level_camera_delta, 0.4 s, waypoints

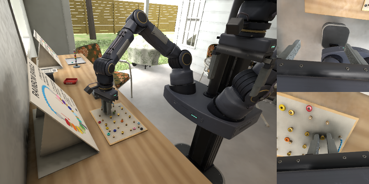R -132 437 617, 0 100 0, -81 0 58, 18. L 261 160 383, 0 100 0, -53 0 85, 110. Base. Camera 466, 2 47 88, 100 -5 0

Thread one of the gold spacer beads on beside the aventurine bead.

R501502499500501500482 L499501500 B499500500
